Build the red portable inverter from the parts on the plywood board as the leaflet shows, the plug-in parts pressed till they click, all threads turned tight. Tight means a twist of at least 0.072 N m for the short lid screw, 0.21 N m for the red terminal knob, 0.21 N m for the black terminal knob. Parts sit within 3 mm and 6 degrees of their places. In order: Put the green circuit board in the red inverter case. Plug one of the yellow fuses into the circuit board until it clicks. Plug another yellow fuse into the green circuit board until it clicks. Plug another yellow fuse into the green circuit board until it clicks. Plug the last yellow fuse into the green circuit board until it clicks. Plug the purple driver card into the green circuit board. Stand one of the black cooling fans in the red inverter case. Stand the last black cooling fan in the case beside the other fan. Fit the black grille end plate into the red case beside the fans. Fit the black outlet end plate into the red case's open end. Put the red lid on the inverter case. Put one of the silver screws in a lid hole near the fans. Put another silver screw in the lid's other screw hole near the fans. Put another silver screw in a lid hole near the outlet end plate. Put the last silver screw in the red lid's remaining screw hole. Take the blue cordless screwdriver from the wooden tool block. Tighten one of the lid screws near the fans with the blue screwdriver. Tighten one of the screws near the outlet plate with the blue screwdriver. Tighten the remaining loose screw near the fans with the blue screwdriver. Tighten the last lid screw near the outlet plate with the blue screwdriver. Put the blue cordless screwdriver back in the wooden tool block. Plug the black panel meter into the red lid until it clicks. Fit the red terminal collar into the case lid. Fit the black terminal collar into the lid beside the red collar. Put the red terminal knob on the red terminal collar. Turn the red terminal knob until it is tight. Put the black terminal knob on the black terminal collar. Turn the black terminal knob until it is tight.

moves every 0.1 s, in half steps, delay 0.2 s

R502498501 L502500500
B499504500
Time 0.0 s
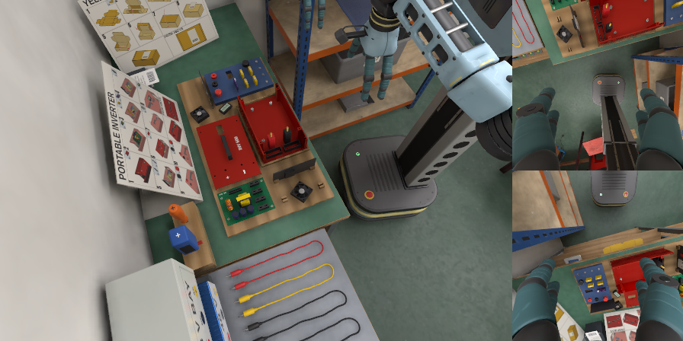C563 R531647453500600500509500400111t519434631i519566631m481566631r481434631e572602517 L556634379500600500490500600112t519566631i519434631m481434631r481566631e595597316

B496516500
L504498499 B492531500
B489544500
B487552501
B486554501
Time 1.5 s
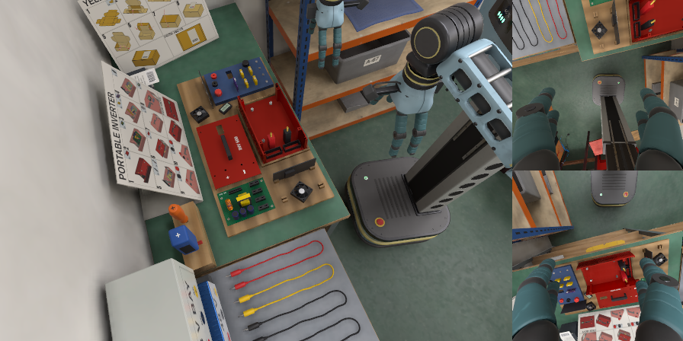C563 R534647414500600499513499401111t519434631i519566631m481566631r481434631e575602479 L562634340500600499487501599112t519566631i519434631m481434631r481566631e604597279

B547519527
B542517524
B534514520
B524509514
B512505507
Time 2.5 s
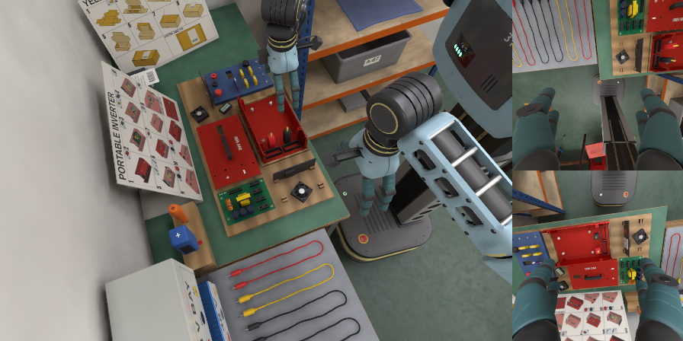C563 R507647383500600500524500403111t519434631i519566631m481566631r481434631e539602452 L543634313500600500476500597112t519566631i519434631m481434631r481566631e591597256

B505502503
B506502503
B507503503
B507503504
B508503504
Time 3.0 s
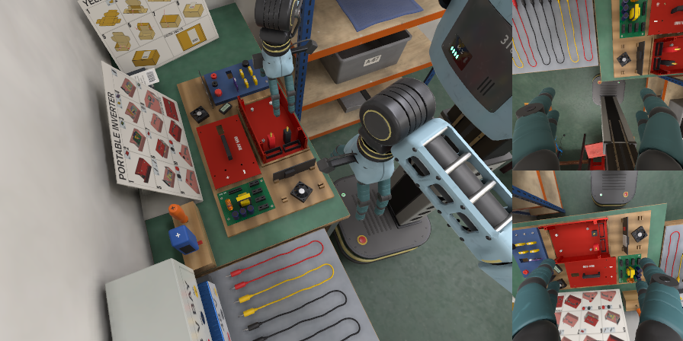C563 R504647380500600500525500403111t519434631i519566631m481566631r481434631e536602450 L540634310500600500475500597112t519566631i519434631m481434631r481566631e590597255

B508503505
B509503505
L502500500 B509503506
B510504506
B510504506
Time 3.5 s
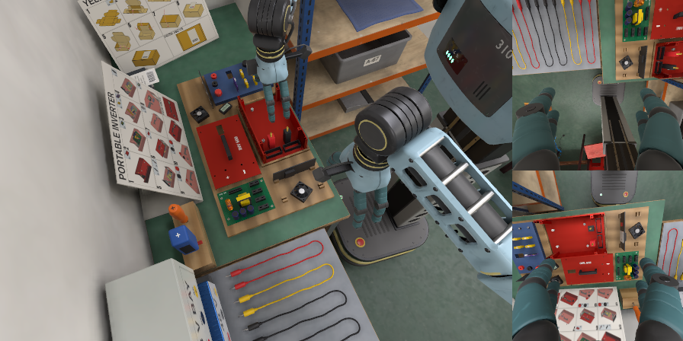C563 R500647376500600500526500404111t519434631i519566631m481566631r481434631e531602446 L538634306500600500473500596112t519566631i519434631m481434631r481566631e588597251

B511504506
B511504506
B511504506
B510504506
B510504506
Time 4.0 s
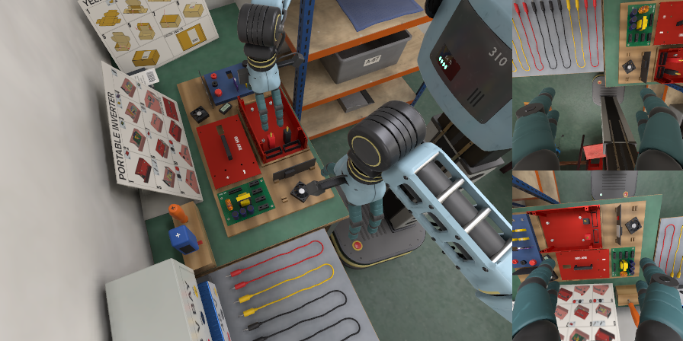C563 R496647369500600500528500404111t519434631i519566631m481566631r481434631e525602441 L535634301500600500471500596112t519566631i519434631m481434631r481566631e586597247

B511504506
B511504506
B510504506
B509504505
B509504505
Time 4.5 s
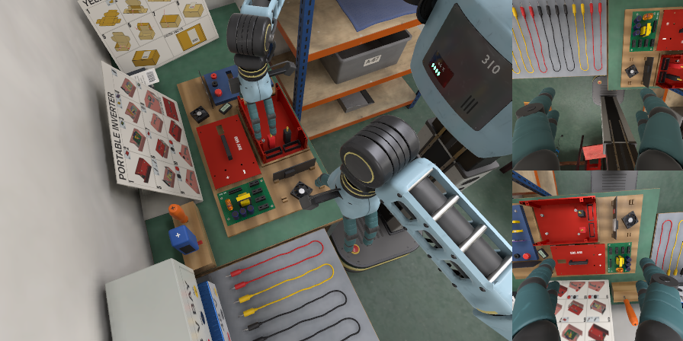C563 R491647363500600500531500405111t519434631i519566631m481566631r481434631e518602434 L531634295500600500469500595112t519566631i519434631m481434631r481566631e584597242

B509503505
B508503505
B507503504
B507503504
B506502503
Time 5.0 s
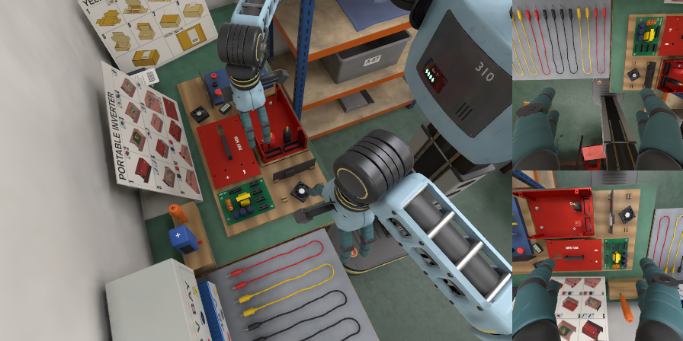C563 R487647357500600500532500405111t519434631i519566631m481566631r481434631e513602429 L529634290500600500468500595112t519566631i519434631m481434631r481566631e582597239

B505502503
B504501502
B503501502
B502501502
hold
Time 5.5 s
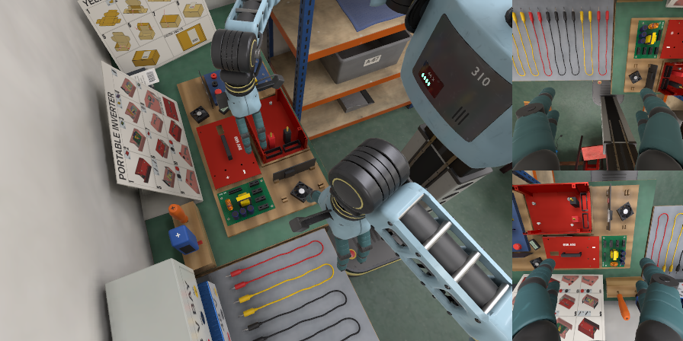C563 R485647355500600500533500406111t519434631i519566631m481566631r481434631e511602427 L528634288500600500467500594112t519566631i519434631m481434631r481566631e582597237

hold
hold
hold
hold
hold
hold
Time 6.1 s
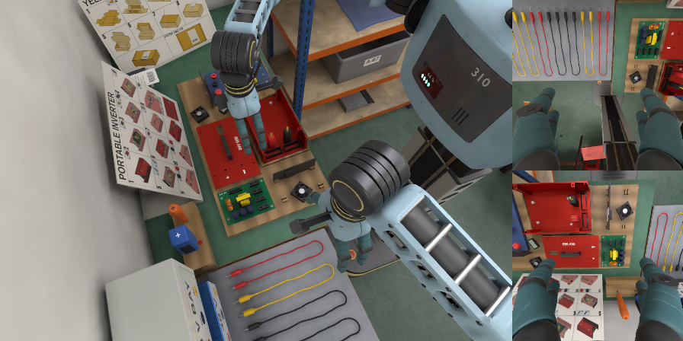C563 R485647354500600500533500406111t519434631i519566631m481566631r481434631e510602426 L528634288500600500466500594112t519566631i519434631m481434631r481566631e582597236

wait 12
R502500501 L502500501
R502508501e500510498 L502508501e498510500
R502520501e500522498 L502520501e497522503
R502536501e499538496 L502536501e500538500
R502550500e499552496 L502550500e500552500
R502562500e500560498 L502562500e500560500
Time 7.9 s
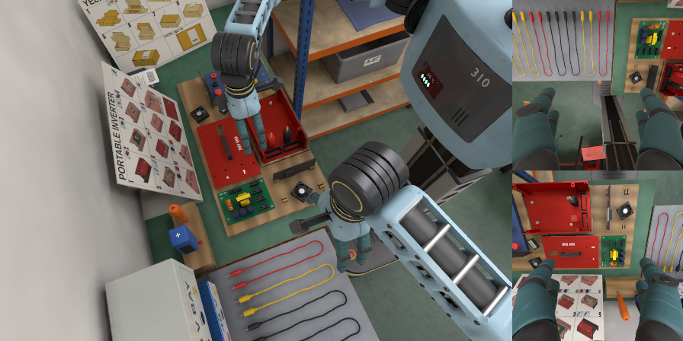C563 R485650354500600500533500406111t519434631i519566631m481566631r481434631e510605426 L528637288500600500466500594112t519566631i519434631m481434631r481566631e582600236

R502568500e500564498 L502570500e500564500
R502568501e500564498 L502568501e498564500
R502558501e500556498 L502558501e498558500
R502548501e500550498 L502548501e498550500
R502540501e500542498 L502540501e500542500
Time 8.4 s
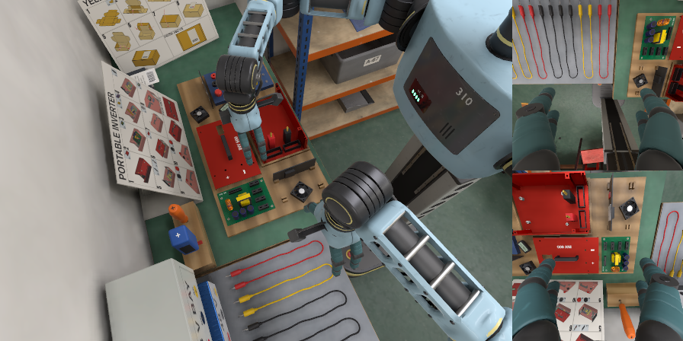C563 R485662354500600500533500406111t519434631i519566631m481566631r481434631e510615426 L528649287500600500466500594112t519566631i519434631m481434631r481566631e582611236

R502544501e500548498 L502544501e500546500
R502550501e500552498 L502550501e500552500
R502554501e500558498 L502554501e498558500
R502550501e500552498 L502550501e498554500
R502544501e500546498 L502544501e498548500
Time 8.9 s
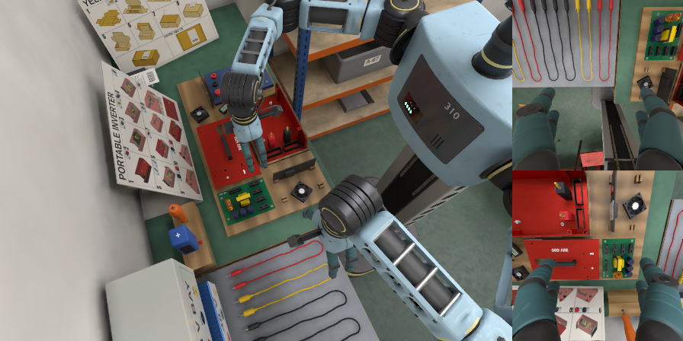C563 R485673354500600500533500406111t519434631i519566631m481566631r481434631e510626426 L528659288500600500466500594112t519566631i519434631m481434631r481566631e582621236

R502540501e499542496 L502540501e500542500
R502542501e499546496 L502542500e500544500
R502538500e499546496 L502538500e499546502
R502526500e497534497 L502526500e495538503
Le495522503
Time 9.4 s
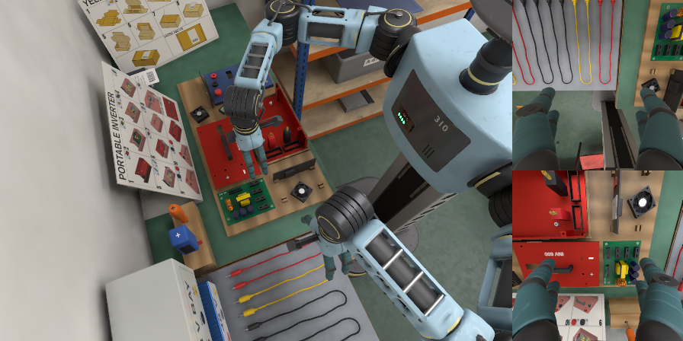C563 R485683354500600500533500406111t519434631i519566631m481566631r481434631e510636426 L528670288500600500466500594112t519566631i519434631m481434631r481566631e582632236

hold
R502500501
hold
hold
R511488518500502500500 L503498505500486500500
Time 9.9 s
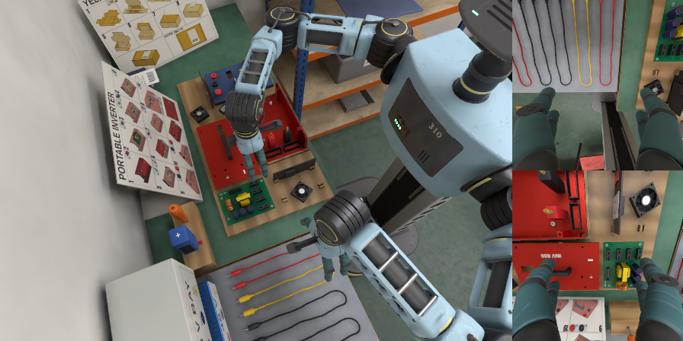C563 R485686354500600500533500406111t519434631i519566631m481566631r481434631e510640426 L528673288500600500466500594112t519566631i519434631m481434631r481566631e581636236

R522472540500504500500 L504494509500470500500
R538450569500508500500 L506490517500450500500
R548434591500510500500 L506486523500434500500
R555424604500514500500 L507486527500424500500
R555424606502514500500 L507486527500420500500
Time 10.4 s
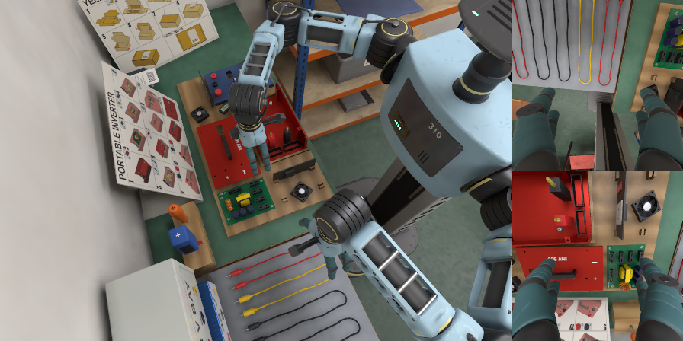C563 R489681361500600500531500405111t519434631i519566631m481566631r481434631e513638435 L528672289500600500449500586112t519566631i519434631m481434631r481566631e580636237

R548434593501512498500 L507486527500420500500
R539446575501508498500 L506486525500420500500e486480512
R530462552501506498500 L506486525500420500500
R521474534 L506486523500420500500
R513484519 L506484525500420500500
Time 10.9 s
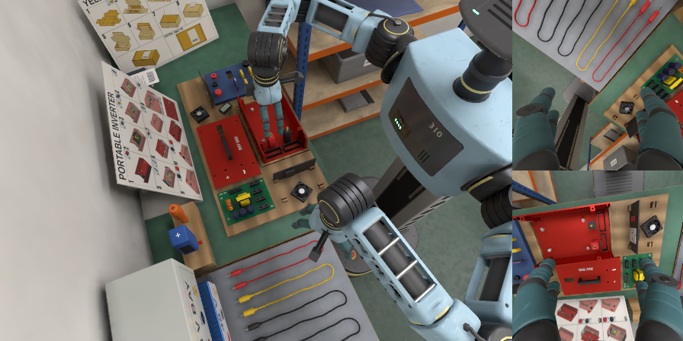C563 R499667381499600499523499403111t519434631i519566631m481566631r481434631e523635451 L529669295500600500410500543112t519566631i519434631m481434631r481566631e578632239

R507492511 L506486525500420500500
L508486525500420500500
R502498501 L508486523500422500500
L507486521500432500500
L506490517500446500500
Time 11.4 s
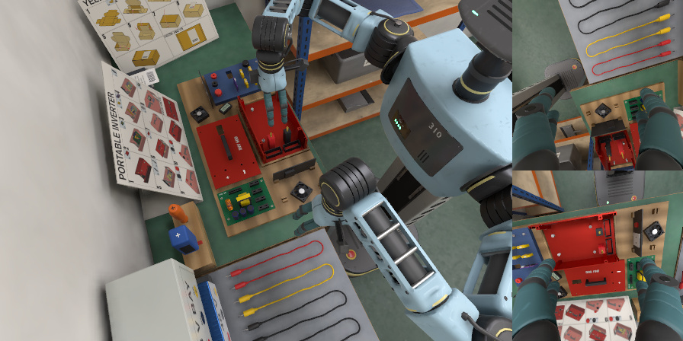C563 R501664385500600500522500402111t519434631i519566631m481566631r481434631e525635453 L530666300500600500401500490112t519566631i519434631m481434631r481566631e575630241

L505492511500462500500
L504496507502474500500
L503496503502486500500
L502498501
L502498501500498500500
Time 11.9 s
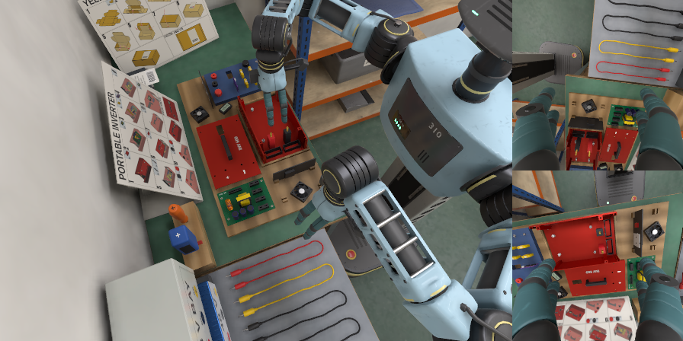C563 R501664385500600500522500402111t519434631i519566631m481566631r481434631e525635453 L531664303500600500412500452112t519566631i519434631m481434631r481566631e574627243

hold
hold
hold
hold
hold
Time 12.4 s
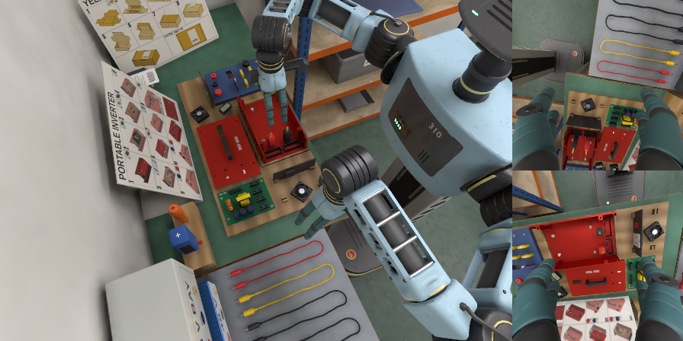C563 R501664385500600500522500402111t519434631i519566631m481566631r481434631e525635453 L531664304500600500413500450112t519566631i519434631m481434631r481566631e574627243

R504498499 L504500499
R506498499 L506500499
hold
R504498499
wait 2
R497508486500490500500t500512500i500488500m500488500r500512500
R491516471500476500500
R482530453500456500500t500511500i500489500m500489500r500511500
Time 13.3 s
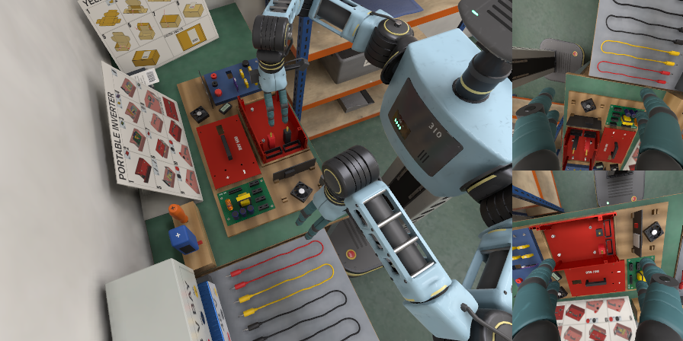C563 R501664384500600500522500402111t519434631i519566631m481566631r481434631e525635453 L531664304500600500413500450112t519566631i519434631m481434631r481566631e574627243

R476538438500442500500t500510499i500490499m500490499r500510499
R472546429500434500500t500511500i500490500m500490500r500511500
R470548423499430502500t500511500i500489500m500489500r500511500
R470548423499428502500t500512500i500489500m500489500r500511500
R470548423499428502500t500512500i500489500m500489500r500511500
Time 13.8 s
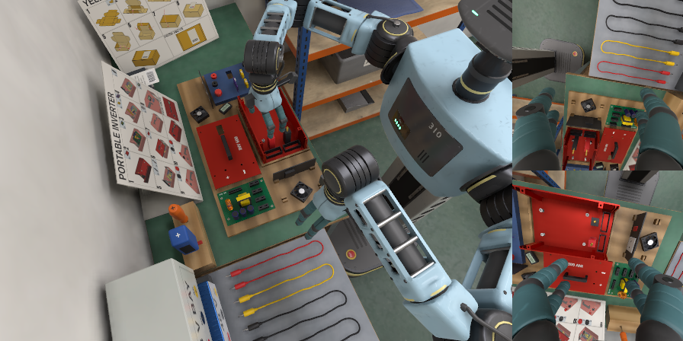C563 R496672371501600501559500419075t519455631i519547631m481547631r481454631e517637442 L531664304500600500413500450112t519566631i519434631m481434631r481566631e574627243

R470548423499428502500t500512500i500489500m500489500r500511500e470514431
R468548423499428502500t500512500i500489500m500489500r500511500e472508431
R468548423499426502500t500505500i500489500m500489500r500511500e479514431
R468550423499426502500t500504500i500495500m500495500r500505500e480514427
R470550423499428502500t500502500i500495500m500495500r500505500 Le500500500
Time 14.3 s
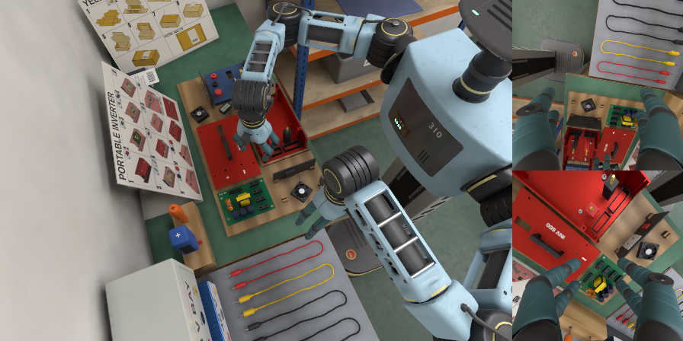C563 R489682356501600501590499456045t519471631i519533632m481533632r481467632e511640430 L531664304500600500413500450112t519566631i519434631m481434631r481566631e574627243

R468548423499428502500t500507498i500492498m500492498r500508498
R471544427499432502500t500501499i500498499m500498499r500502499
R473542435499436502500i500499500m500499500r500501500
R478534446499448502500t500497501
R483526457497458503500t500499501
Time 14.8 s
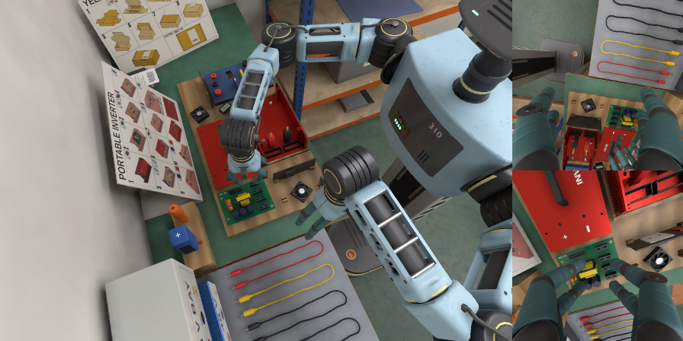C563 R482693340501600501600499508033t519476630i519525631m481525631r481475631e508642413 L531664303500600500413500450112t519566631i519434631m481434631r481566631e574627243

R488518470497472503500
R493512481499480502500 L502498501
R496506491
R499502496
R500500500498498500500
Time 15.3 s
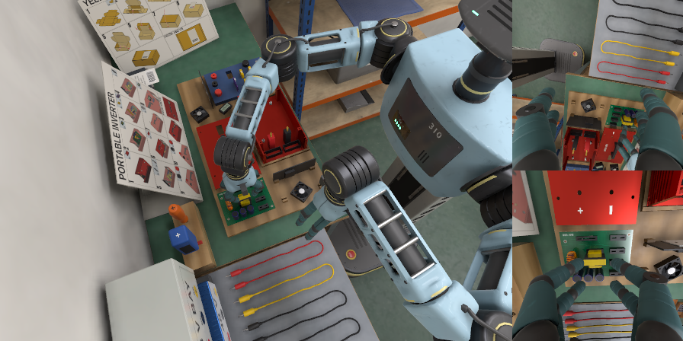C563 R479698332500600500594500534036t519474631i519526631m481526631r481474631e508644403 L531664303500600500413500450112t519566631i519434631m481434631r481566631e574627243

hold
hold
hold
hold
hold
hold
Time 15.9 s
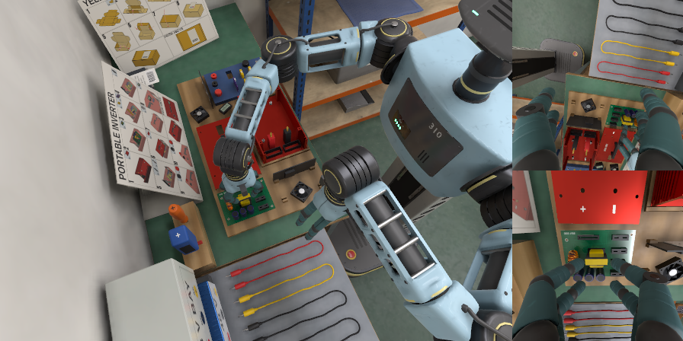C563 R478698332500600500594500535036t519474631i519526631m481526631r481474631e508644403 L531664303500600500413500450112t519566631i519434631m481434631r481566631e574627243

hold
R501518504
R501536504
R499552504
R499554502
R500550502502500501500
R500542502
R502528501
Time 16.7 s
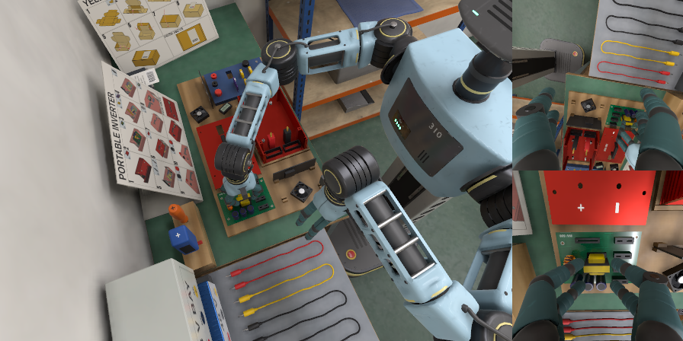C563 R478705332500600500594500535036t519474631i519526631m481526631r481474631e508647403 L531664303500600500413500450112t519566631i519434631m481434631r481566631e574627243

R502516501t500505500i500495500m500495500r500505500
hold
Rt500505500i500495500m500495500r500505500
Rt500501500i500498500m500498500r500502500
Rt500512496i500482494m500482494r500518494
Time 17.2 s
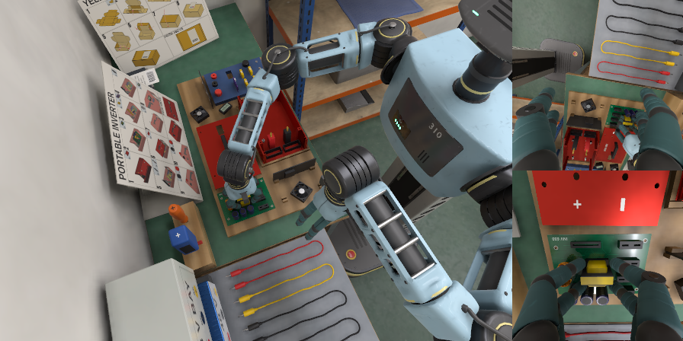C563 R478712332500600501594500535029t519477631i519523631m481523631r481477631e508650402 L531664303500600500413500450112t519566631i519434631m481434631r481566631e574627243

Rt500521491i500469485m500469485r500532485
R502494501t500519492i500473487m500473487r500529486
R502472501t500515494i500478490m500476489r500525489
R502446500t500512496i500481492m500479491r500522491
R502416500t499506498i500484493
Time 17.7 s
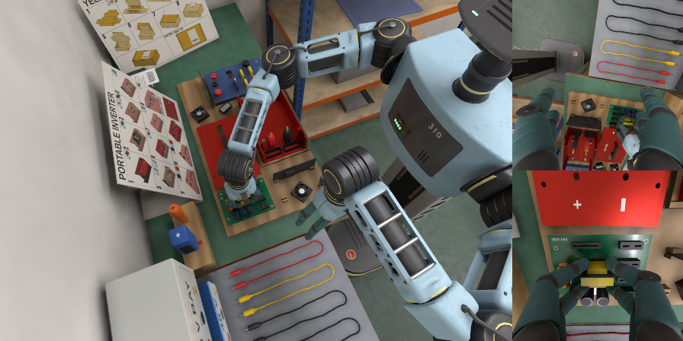C563 R478712332500600501594500535017t519483629i519517630m481519630r481481631e508650402 L531664303500600500413500450112t519566631i519434631m481434631r481566631e574627243

R502398501t499503499i500486494m500483492r500521491
R505390513t499501500i500489496m500485494r500519493
R509394529500508498500t499500500i500491497m500488495r500516494
R517418560500532500500t499499500i500494497m500490496r500514495
R525446593500560500500t499498500i500496498m500492497r500512496
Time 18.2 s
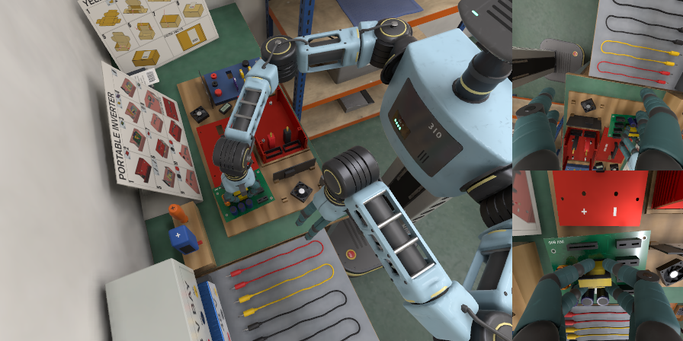C563 R478693333499600501594500535009t519488628i519514629m481517630r481479631e507641405 L531664303500600500413500450112t519566631i519434631m481434631r481566631e574627243

R533472622500578500500t500498501i500497499m500494498r500511497
R536486637500586498500t500499501i500496499m500492497r500513496
R540494643500586498500t500503499i500491497m500487495r500517494
R540498645500586498500
R540498645500586498500t499501499i500493497m500489496r500516494
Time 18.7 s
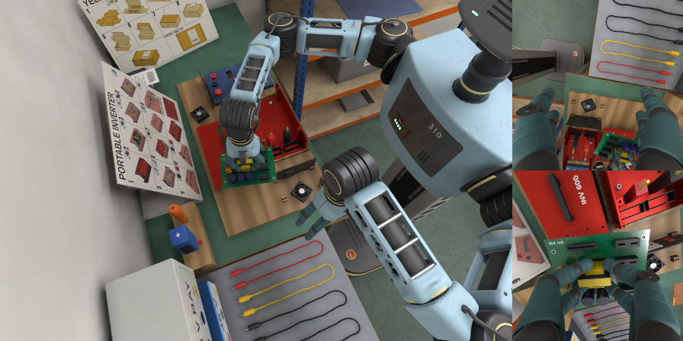C563 R484684355499600500599501489011t519487629i519514629m481518630r481478631e511640429 L531664303500600500413500450112t519566631i519434631m481434631r481566631e574627243

R540498645501588498500t499500500i500495498m500491497r500514495
R540498645501588498500t499499500i500496498m500492497r500513495
R540498643501588498500t499500500i500495498m500491497r500514495
R538504637501586498500i500494498m500490497r500515495
R538510627501582498500t500502499i500492497m500488495r500517494
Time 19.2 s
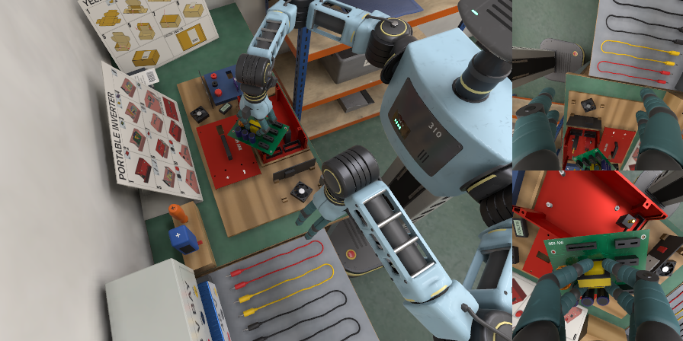C563 R491685382499600500577501437010t519487628i519514629m481517630r481478631e523640451 L531664304500600500413500450112t519566631i519434631m481434631r481566631e574627243

R527524592501560498500t500503499i500491496m500487495r500518493
R518532555
R508532523m500487495
R506524507
R504514501
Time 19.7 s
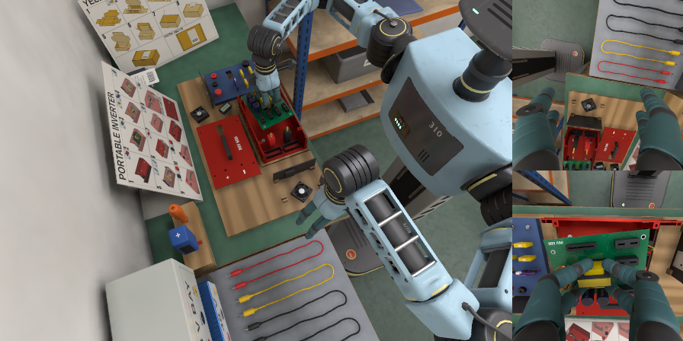C563 R497688406500600500536500407009t519487628i519513629m481517630r481478631e543640467 L531664304500600500413500450112t519566631i519434631m481434631r481566631e574627243

Ri500492497r500518494
Rr500517494
Rm500488496
Rt499502500
Ri500493497
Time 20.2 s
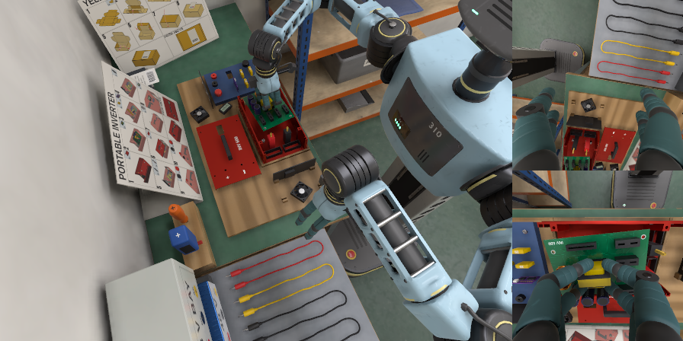C563 R498692407501600500536500407009t519487628i519513629m481517630r481478631e544640468 L531664304500600500413500450112t519566631i519434631m481434631r481566631e574627243

hold
Rt499500500i500494498m500490496r500515495
Rt500499500i500496498m500492497r500513496
Ri500497499m500493497r500512496
Rt500499501i500498499m500493498r500511497
Rt499499500i500496498m500492497r500512496
Rt499501500i500495498m500491497r500514496
R503496497t499500500r500513496
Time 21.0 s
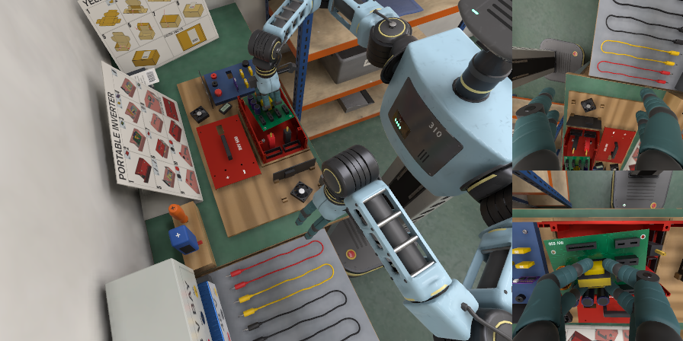C563 R498692407501600500536500407011t519487629i519514629m481518630r481478631e544640468 L531664304500600500413500450112t519566631i519434631m481434631r481566631e574627243

R503496495
hold
hold
Ri500497499m500492497r500512496
Rt500499500m500493497
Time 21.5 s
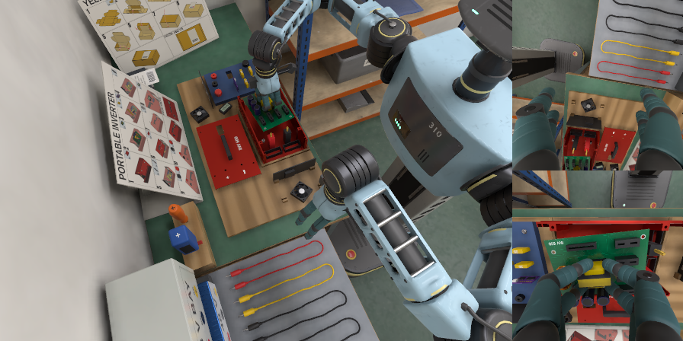C563 R498692407501600500536500407011t519487629i519514629m481518630r481478631e544640468 L531664304500600500413500450112t519566631i519434631m481434631r481566631e574627243

hold
R504498499501506504500m500493498r500511497
R505502497501512506500t499500500i500496498m500492497r500513496
R505508495504516507500t499502500i500493498m500489497r500515495
R505514495504516507500t499502499i500493497m500489496r500516494
R505522497503512505500
R506528499t499500500i500495498m500491497r500514495
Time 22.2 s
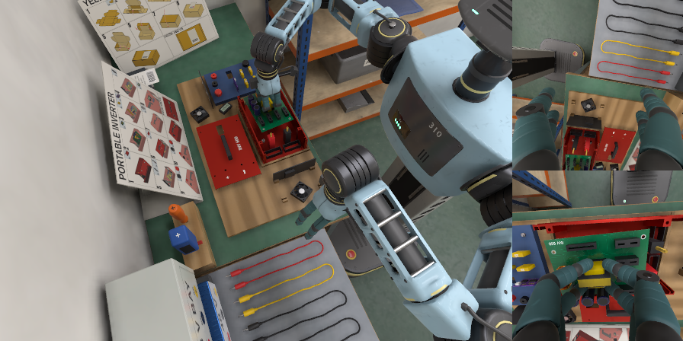C563 R498693406498600501529502404010t519487629i519514629m481518630r481478631e544640468 L531664304500600500413500450112t519566631i519434631m481434631r481566631e574627243

R504534499r500513496
R504536499m500490496r500514495
R501532498
R504526499m500491497
R502518500
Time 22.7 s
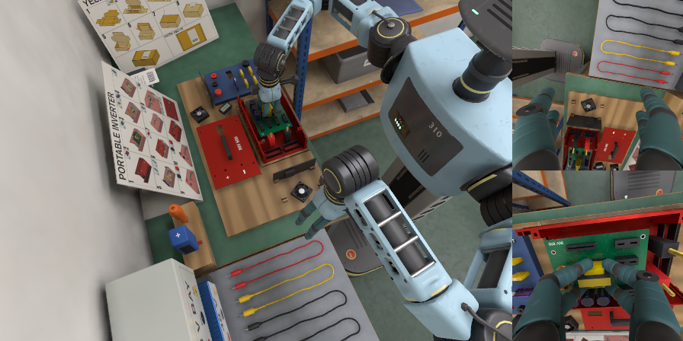C563 R498702406496600503525504403010t519487629i519514629m481517630r481478631e543641468 L531664304500600500413500450112t519566631i519434631m481434631r481566631e574627243

R504512499i500496499r500513496
hold
Rm500492497r500512496
R502498500t500499500i500497498m500493497
Ri500497499m500493498
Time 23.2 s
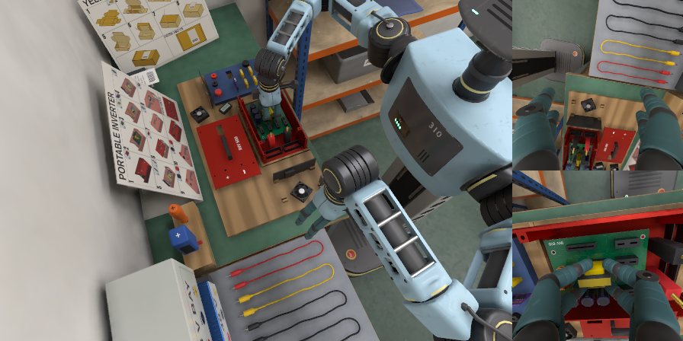C563 R498705406496600503525503403011t519487629i519514629m481518630r481478631e543642468 L531664304500600500413500450112t519566631i519434631m481434631r481566631e574627243

Rr500511497
Rt499500500i500495498m500491497r500513496
Rt499502499i500493497m500489496r500515495
hold
hold
R503498497500502500500m500489496r500516495
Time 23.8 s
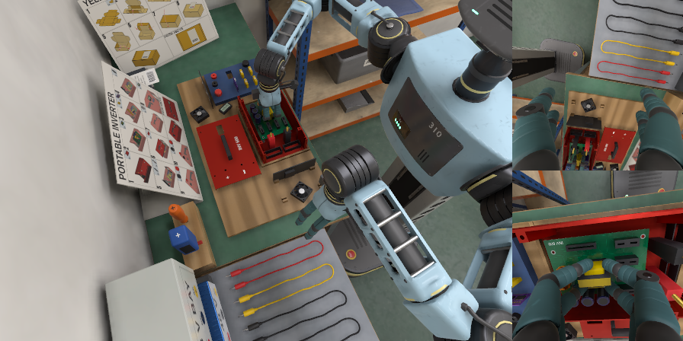C563 R498705406496600503526503403010t519487628i519513629m481518630r481478631e543642468 L531664304500600500413500450112t519566631i519434631m481434631r481566631e574627243

R503502497t500502499i500492497m500488495r500517494
R503506497m500487495
R502508500
R502508500
R504508499t499505498i500487494m500482493r500523491
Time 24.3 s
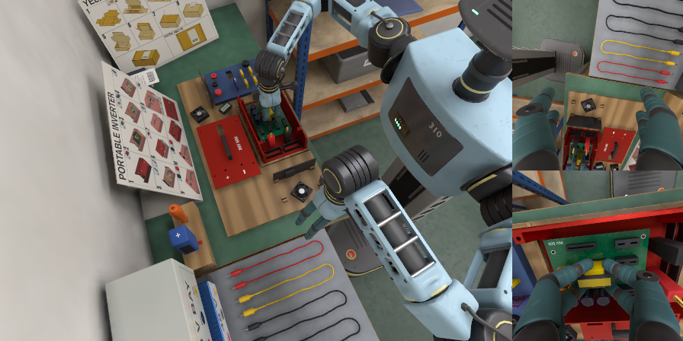C563 R498706406496600503525503403010t519487628i519513629m481517630r481478631e543642467 L531664304500600500413500450112t519566631i519434631m481434631r481566631e574627243

R503508497t499514494i500474486m500470484r500535482
R503506497t499520489i500467478m500463476r500542473
R502506500m500463476r500543473
R502506500500500500500t500513492
R502508501t499509495i500471480
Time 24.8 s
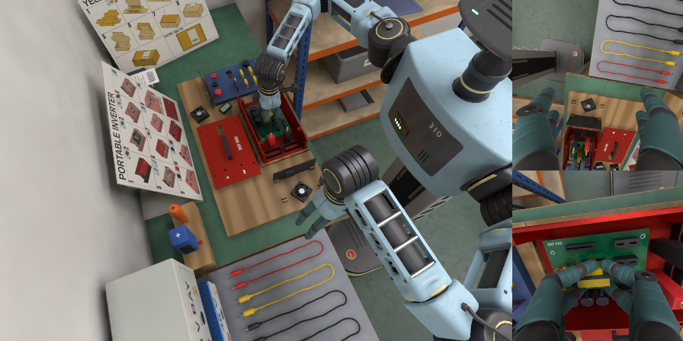C563 R498709406497600503525503403000t519495625i519510628m481515629r481478631e543642467 L531664304500600500413500450112t519566631i519434631m481434631r481566631e574627243

R502512501m500465477
R502514501
R502516501r500543474
R502510501i500472481m500466478
R500502502
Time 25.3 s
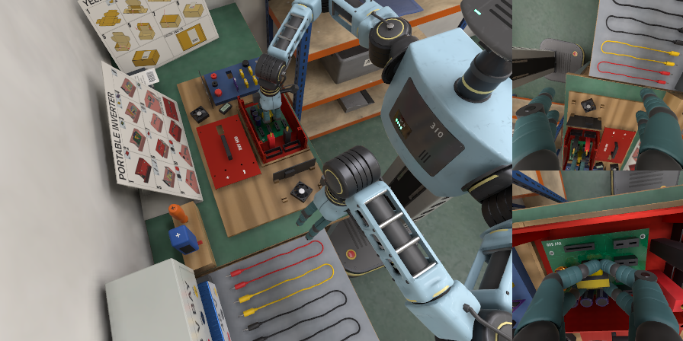C563 R498709406495600503525504403000t519497624i519510627m481515629r481478631e543642467 L532664303500600500413500450112t519566631i519434631m481434631r481566631e574627243

R500496502m500466477r500544473
R500490502
hold
R502490501
Rm500466478r500543474
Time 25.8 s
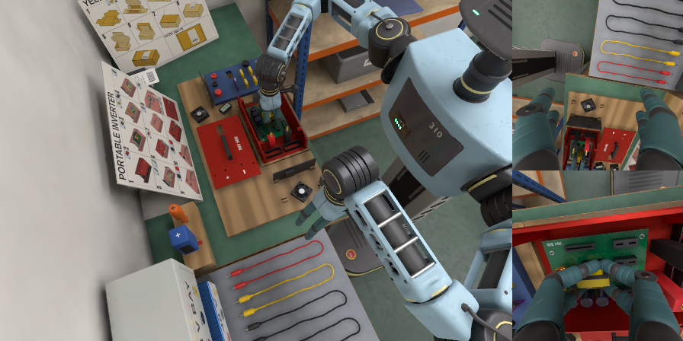C563 R498709406496600503525504403000t519497624i519510628m481515629r481478631e543643467 L531664304500600500413500450112t519566631i519434631m481434631r481566631e574627243

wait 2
R502494501
R502498501t499508495i500473482m500467479r500542475
Rt499501499i500481489m500475487r500533484
Rt499489504i500499499m500494497r500514495
Rt499480507i500513504m500508502r500499500
Rt499478507i500516504m500511502r500498500
